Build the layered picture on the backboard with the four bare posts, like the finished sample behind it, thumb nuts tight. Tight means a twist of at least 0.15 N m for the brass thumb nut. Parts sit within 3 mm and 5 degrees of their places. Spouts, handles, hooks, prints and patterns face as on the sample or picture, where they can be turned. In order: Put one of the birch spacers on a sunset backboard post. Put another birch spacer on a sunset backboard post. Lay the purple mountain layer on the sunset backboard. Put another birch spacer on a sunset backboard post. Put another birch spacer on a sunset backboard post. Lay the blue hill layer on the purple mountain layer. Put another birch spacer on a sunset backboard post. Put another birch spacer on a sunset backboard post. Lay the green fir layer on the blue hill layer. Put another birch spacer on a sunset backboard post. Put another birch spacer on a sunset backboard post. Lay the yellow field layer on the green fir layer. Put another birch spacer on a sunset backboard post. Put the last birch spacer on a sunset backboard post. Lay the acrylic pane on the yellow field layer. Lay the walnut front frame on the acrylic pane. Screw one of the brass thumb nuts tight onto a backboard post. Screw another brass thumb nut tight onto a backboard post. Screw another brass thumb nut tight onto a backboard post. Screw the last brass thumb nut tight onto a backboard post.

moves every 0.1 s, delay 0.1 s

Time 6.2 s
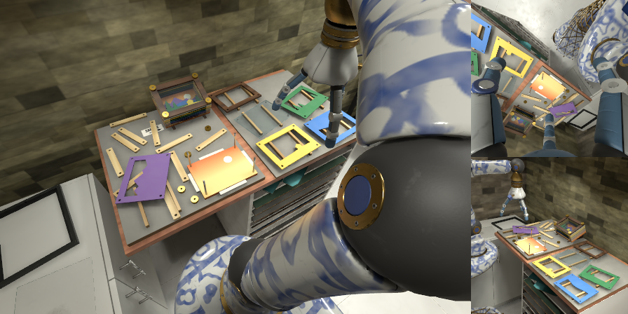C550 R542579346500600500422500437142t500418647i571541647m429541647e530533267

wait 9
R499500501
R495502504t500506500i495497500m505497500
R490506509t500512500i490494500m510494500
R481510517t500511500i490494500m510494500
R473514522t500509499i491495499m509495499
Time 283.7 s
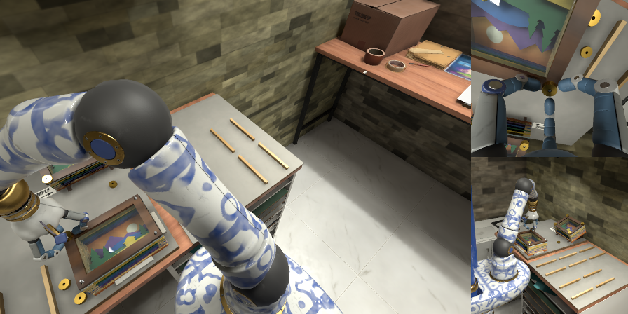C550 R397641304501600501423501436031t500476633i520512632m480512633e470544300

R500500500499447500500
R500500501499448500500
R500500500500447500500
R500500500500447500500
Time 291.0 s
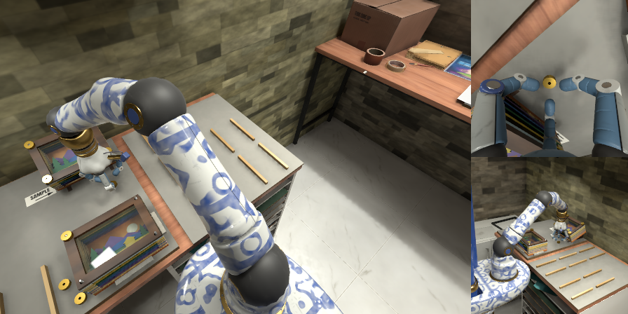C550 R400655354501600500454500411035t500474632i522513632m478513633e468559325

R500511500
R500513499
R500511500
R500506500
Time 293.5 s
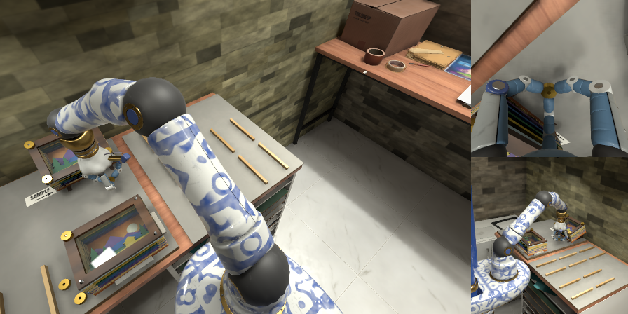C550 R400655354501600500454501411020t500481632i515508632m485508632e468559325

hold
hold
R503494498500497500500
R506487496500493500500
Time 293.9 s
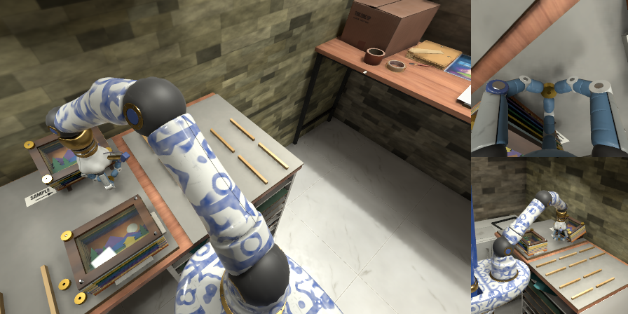C550 R401654354501600500456501410020t500481632i515508632m485508632e469558324

R512481491500485500500
R518479486500476500500
R524480482499470500500
R527482480499466499500
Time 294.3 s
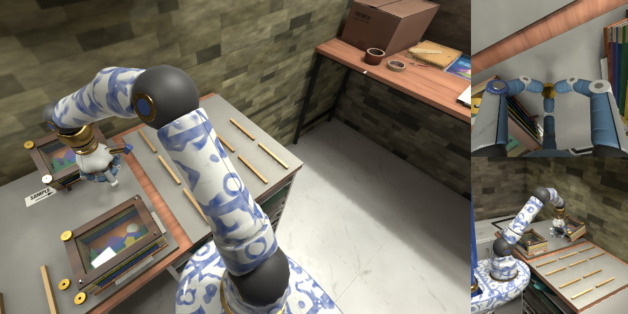C550 R408646348500600500488500401020t500481632i515508632m485508632e478550321

R527484479500465499500
R527485479500464500500
R527485479499464499500
R528485480499465499500
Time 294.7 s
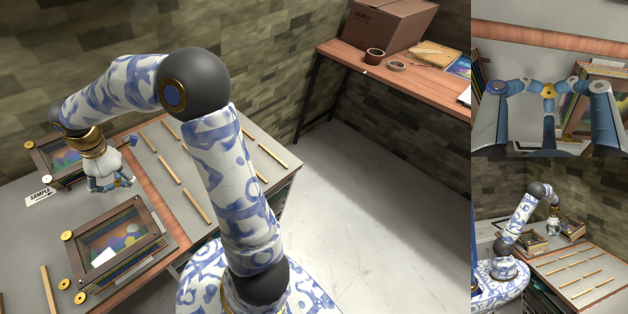C550 R420639339500600501541501409020t500481632i515508632m485508632e490541314

R526485481499467499500
R524486482499469499500
R518490486499477499500
R511494491499485500500i495496496m506498496
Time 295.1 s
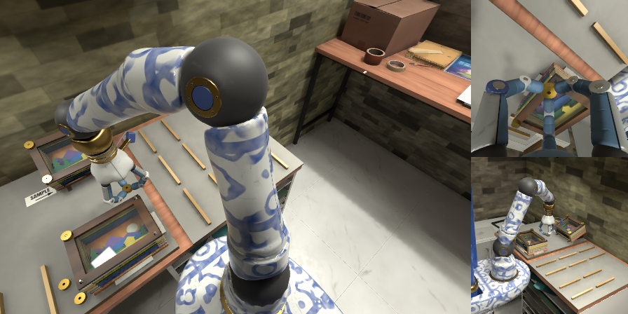C550 R430633331500600500577500436020t500481632i515508632m485508632e498535305

R505497496499492500500
hold
hold
R501504501
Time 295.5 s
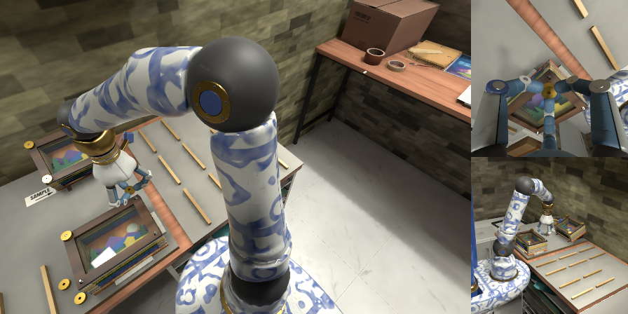C550 R431632330500600500581500442020t500481632i516508632m485508632e500535303

R501508500
R501512500
R501514501
R500513501
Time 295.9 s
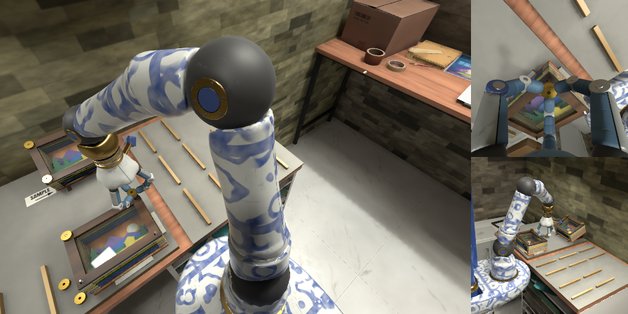C550 R432637330501600500581499441020t500481632i516508632m485508632e499536306

R500510500e498504510
R500507500
R500504500
R500503500
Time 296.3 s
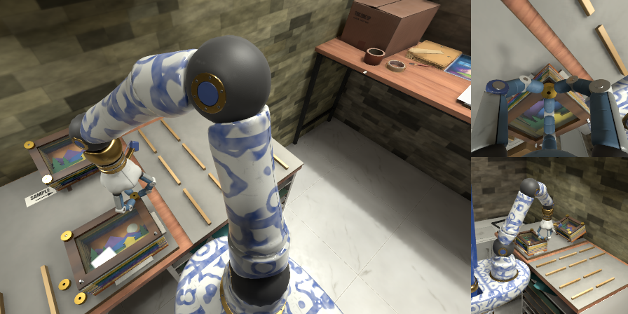C550 R432641330500600499581499441020t500481632i516508632m485508632e498537309

hold
Rm505497498
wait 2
R500500500500511499500
R500501500500524499500
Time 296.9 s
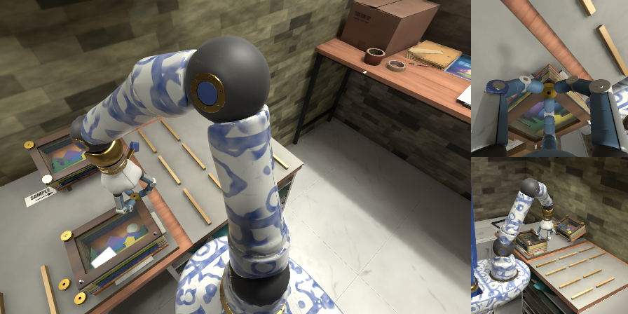C550 R432641330501600500580499440020t500481632i516508631m485508632e498537309

R500501500500537500500
R500500500500547500500
R500500500500552500500
R500500500500553500500
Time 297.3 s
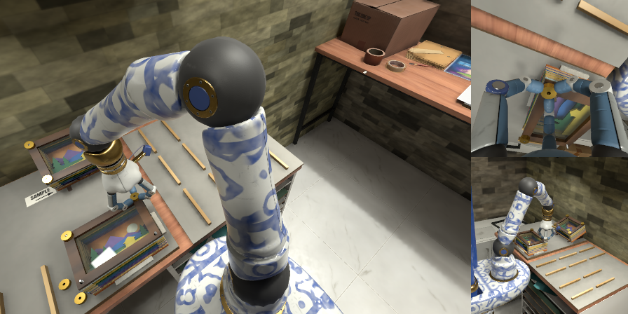C550 R432641330501600499530499405020t500481632i515508631m485508632e496536305

R500500500500552500500
R500501501500552500500
R501501500500552500500
R501500500499552500500
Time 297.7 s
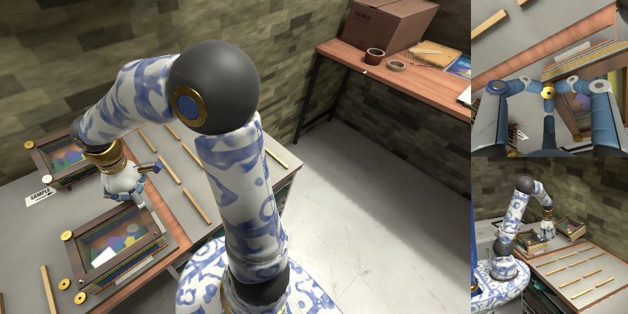C550 R432642331500600499453499412020t500481632i515508631m485508632e494535302

R501500500499553500500t500504498i495497497m506496496
R501500500500553499500
R501501500500552499500
R501501500500552500500
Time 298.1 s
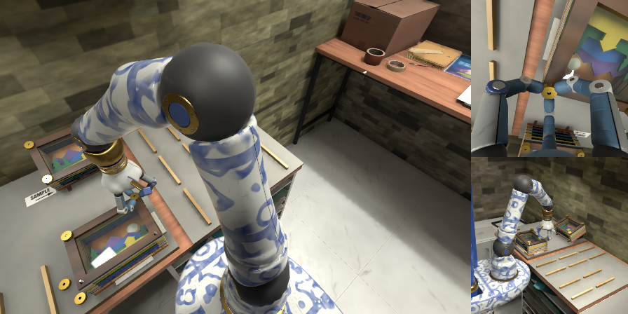C550 R432642330500600499404500473019t500482631i515508631m484508632e493535299

R501500500500552500500
R501500499499552500500
R501500499500553500500
R501500499500553500500
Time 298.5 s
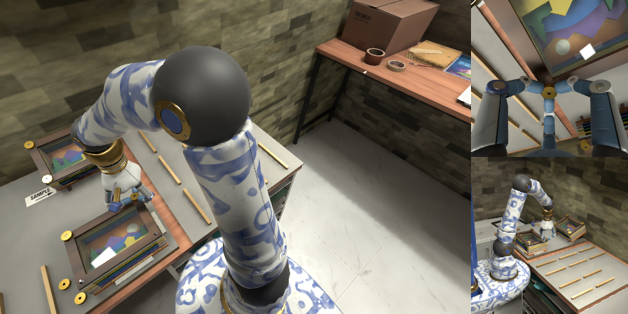C550 R432642330500600500414500551020t500482631i516509632m485508632e492535297

R501501499500552500500
R501501499500552500500
R500500499500552500500
R500500499500552500500
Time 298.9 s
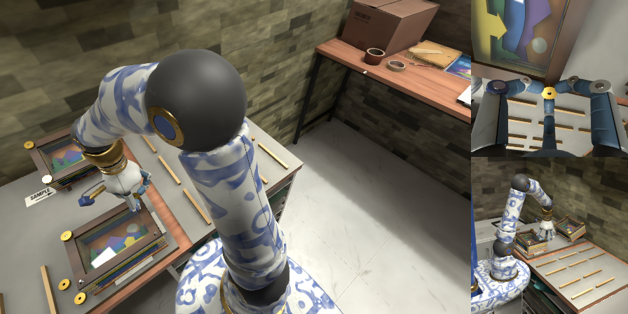C550 R432642331500600500477500597019t500482631i516509632m485508632e491535296

R500500499500552500500
R500500499500553500500
R500501499500553500500
R500501499500552500500
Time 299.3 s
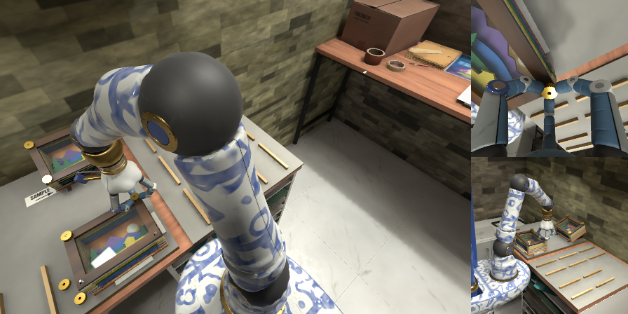C550 R432642331500600500554500584019t500482631i516509632m485508632e490535294

R500500499500552500500
R500500499500552500500
R500501499500552500500
R500501500500551500500
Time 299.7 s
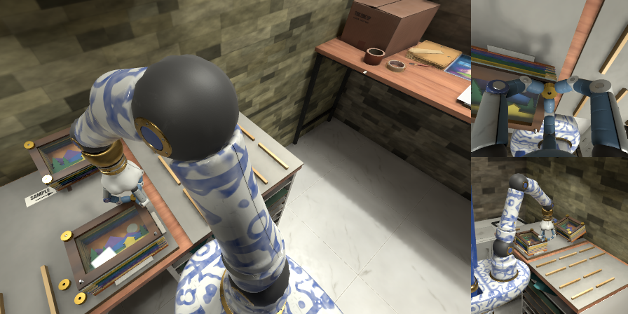C550 R432642330500600500598500520019t500482631i516508632m485508632e489535293

R500500500500541499500
R500500500500529499500
R499500500500516500500
hold
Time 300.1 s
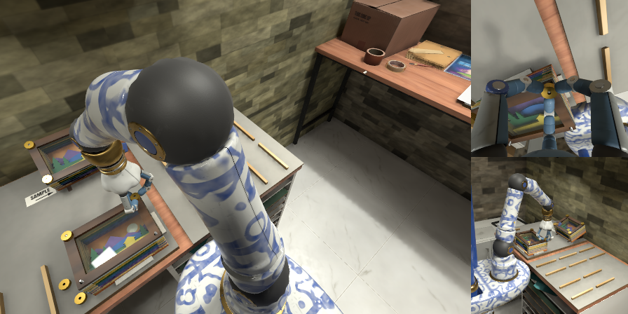C550 R432642330501600500594499465019t500482631i516508631m485508632e488535292

hold
R500500500t500502499i495497498m504497498
R500499500500498500500t500501499i498499499m502499499
R500499500500489500500t500499500i501500500m499500500
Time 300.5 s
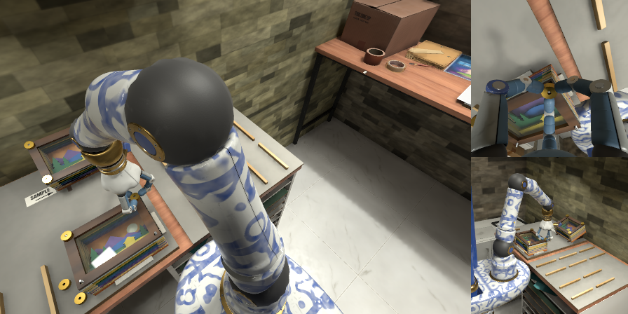C550 R432642330501600500593499464020t500481631i516508632m485508632e488535292

R500500500500477500500t500499500i501501500m499501500
R500500500500462500500t500498500i502501500m498501500
R500499500500452500500t500498500i502501500m498501500
R500499500499448500500t500497500i503501500m498502500
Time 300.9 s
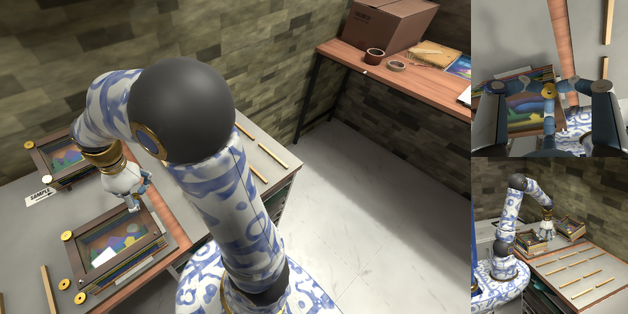C550 R432642330501600500600499508024t500479632i518510632m483509632e489535293

R500499500499448500500t500498500
R500500500500446500500m498502500
R500500500500447501500i501501500
R500499500499448501500t500499501m498501500
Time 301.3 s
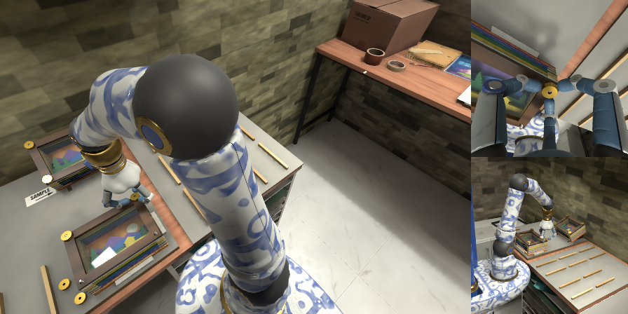C550 R432641330501600500563499578029t500477632i520511632m481511632e490535294

R500499501499447500500
R500500500500447500500
R500500500500448500500e504500506
R500499500500447500500
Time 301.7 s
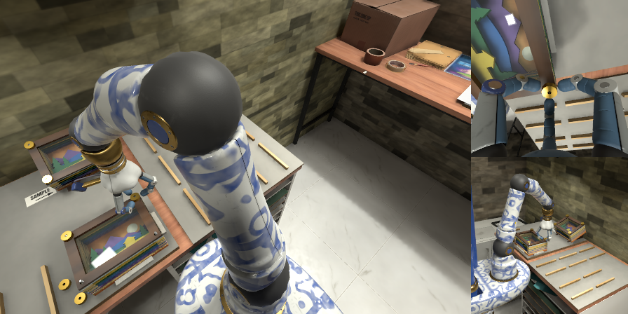C550 R432641330501600500488500599031t500476632i520511632m480512632e491535296

R500499501500447500500
R500500500499447500500
R500500500499447500500
R500500500500447500500
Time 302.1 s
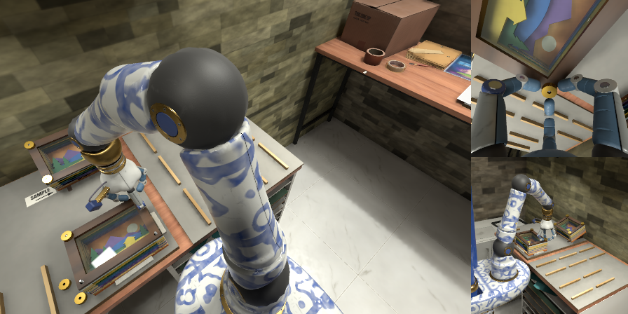C550 R432641331501600499419501559031t500476633i520511632m479512632e492535298

R500499500500447500500
R500499500499447500500
R500500500499447500500
R500500500500448500500
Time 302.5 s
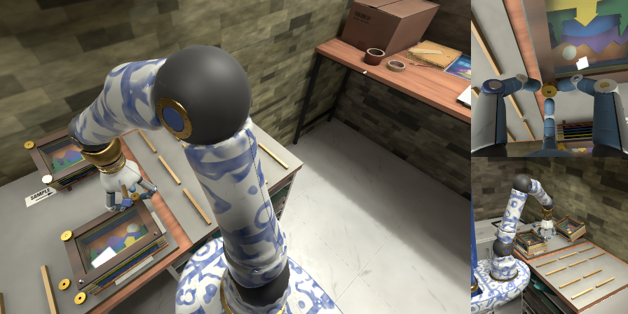C550 R432641331501600499402501481031t500476633i520511632m479512632e493535300

R500499500500448501500
R500499500500447501500
R500500501500447500500
R500500501500447500500
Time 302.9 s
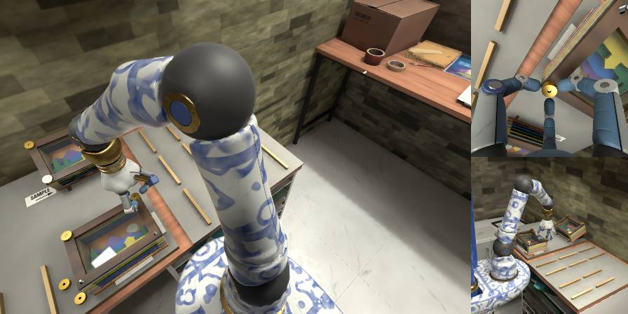C550 R431641331501600500445500416031t500476633i520511632m479512632e494535302

R500499500500446500500
R501499500500447500500e506502509
R500500500499447500500
R500500500499448500500
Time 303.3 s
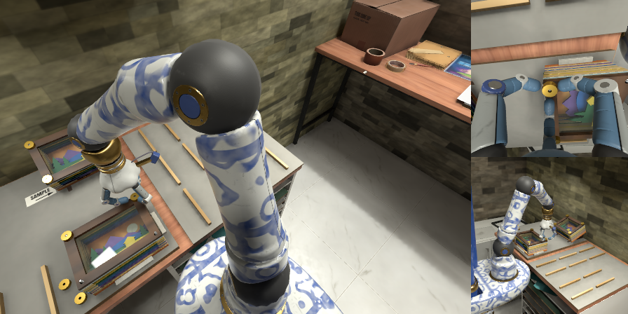C550 R431641331501600500524500403031t500476633i520511632m479512632e496536306

R500500500500449500500t500503500i498499500m502499500
R501500500500458500500t500506500i496498500m504498500
R501500500500471500500
R500500500500485501500t500504500i496498500m504498500
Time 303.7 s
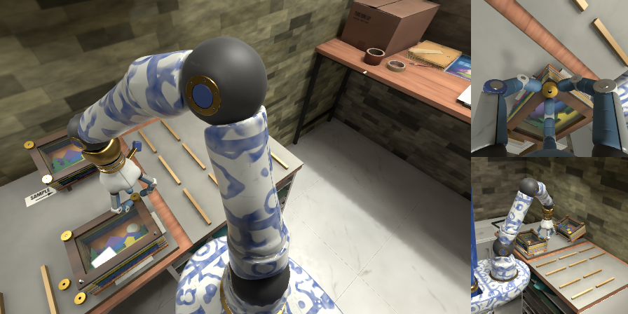C550 R432641331501600500581499441025t500480633i518510632m482510632e498537309

R500501500500497500500t500503500i496498500m504498500
R500501500500511500500t500498500i496498500m502499500
R500500500500523500500t500500499i499500500
R500500500500537500500t500502499i497498498m503498498
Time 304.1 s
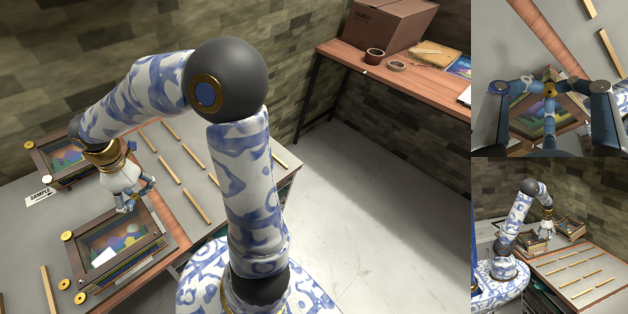C550 R432641331501600500579499438021t500481633i516509633m484510633e497537308

R499501500500549500500t500505497i494497496m506496496
R500501500500553500500t500505497i493497495m507495495
R500500500500553500500
R500500500500553499500t500503498
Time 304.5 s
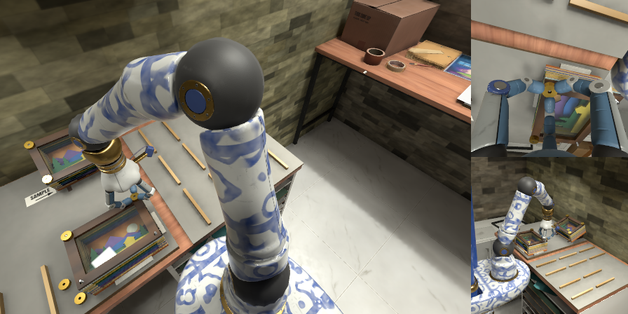C550 R432641331501600499518499402019t500483632i515508632m485509632e495536304

R499500500501553499500m506496497
R499500500501554500500
R500500500500553500500
R500500500500553500500
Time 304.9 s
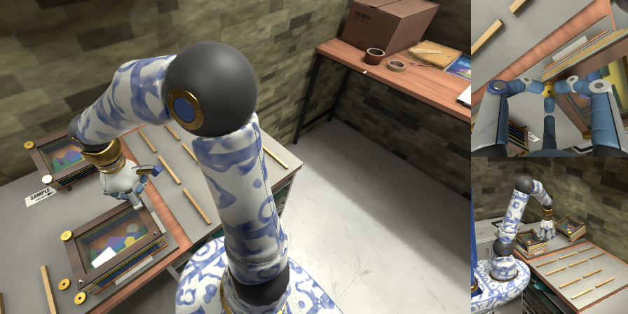C550 R431641331501600500440500420019t500482632i515508631m485508632e494535301

R500500501500553500500
R500500500500553500500
R500501500500553499500
R500501500500554499500
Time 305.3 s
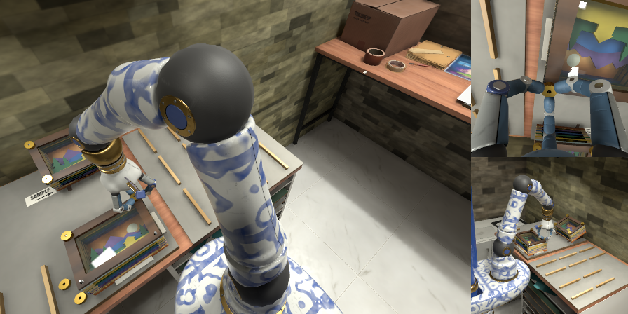C550 R431641331501600500401501489019t500482632i515508631m485508632e492535299

R500500500500553500500
R500500500500553500500
R500500500500553500500
R500500500500553500500
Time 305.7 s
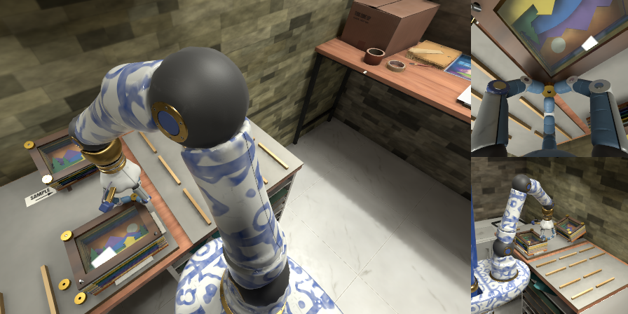C550 R431641331501600499424501565019t500482632i515508631m485508632e491535297

R500501500500553500500
R500501500500553499500
R500500500500553499500
R500500500501553500500
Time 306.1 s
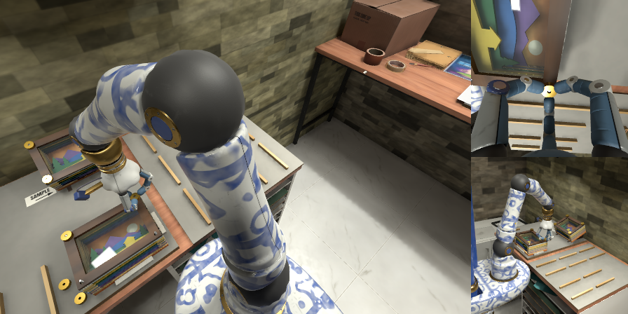C550 R431641331501600499495501600019t500482632i515508631m485508632e490535296

R500501500501553500500
R500501500500553500500
R500500500500553500500
R500500500500553500500
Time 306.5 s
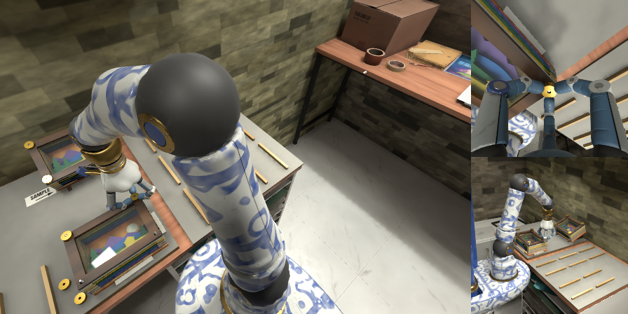C550 R432641331501600499570500572019t500482631i515508631m485508632e489535294

R499501500500553500500
R499501500500554499500
R499500500500551499500
R499500500501541500500
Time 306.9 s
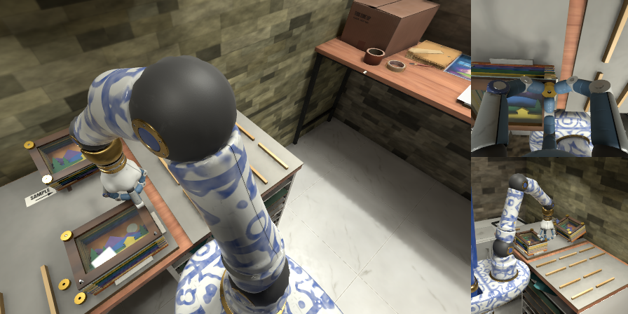C550 R431641331501600499600499499019t500483631i515508631m485509632e488535293

R500501500501530500500t500503499i495496497m506496495
R500501500500516500500
R499500500500505500500
Ri494497497
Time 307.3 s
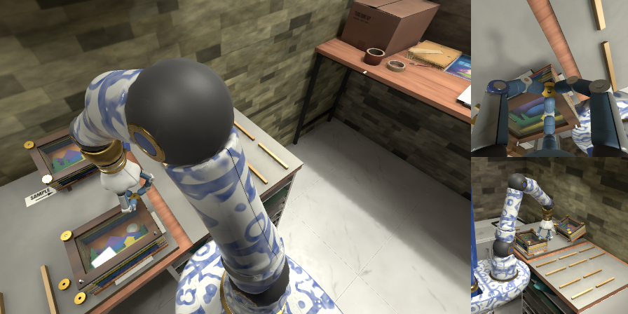C550 R432641331501600499592499462019t500482632i515508631m485508631e488535292

hold
Rt500502499i495498497m504497497
Rt500501500i498499499m501499499
R500500500500498500500t500499500i501500500m499500500
R500499500500488500500t500498500m499501500
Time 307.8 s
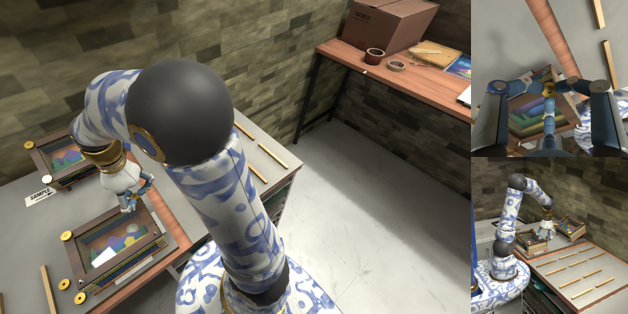C550 R431641331501600500593499462020t500482632i516508632m484509632e488535292

R500499500500476500500t500498500i502501500m499501500
R500500500500463500500t500497500i502501500m498501500
R500500500500452500500t500497500i503502500m497502500
R500500500500448500500t500497500
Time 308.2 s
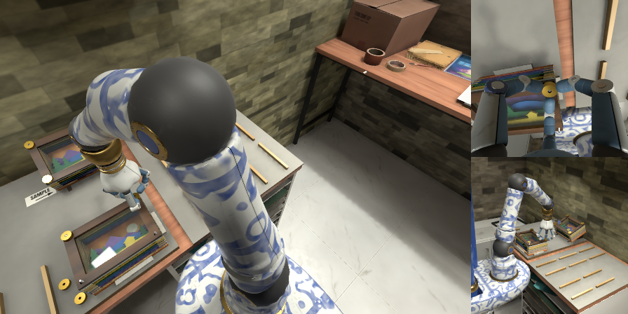C550 R432641331501600500599499515025t500479632i518510632m482510632e489535293

R500500500500447500500t500498500
R500500500500447500500i501501500
R500499500500447500500m499501501
R500499500500447500500t500499501
